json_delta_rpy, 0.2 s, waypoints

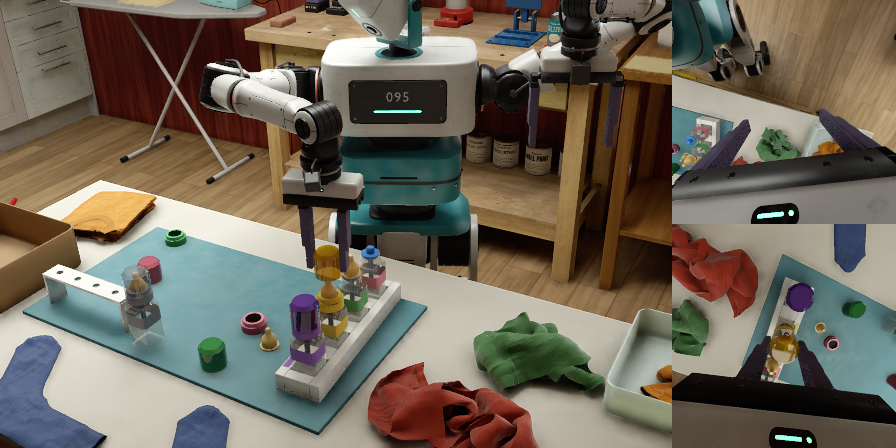R 550 -104 210, 0 0 -100, -17 -99 0, 49. L 288 333 331, 0 0 -100, 0 100 0, 128. Base. Camera 1699 81 916, -87 -13 -48, -12 99 -5

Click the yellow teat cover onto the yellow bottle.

{"right": {"position": {"x": -0.1, "y": -0.7, "z": -16.3}, "rotation": {"roll": 0.0, "pitch": 0.0, "yaw": -0.1}, "grip": 0.32}, "left": {"position": {"x": -0.1, "y": -0.1, "z": 0.0}}, "base": {"forward": -0.1, "left": 0.0, "turn_left": 0.0}}
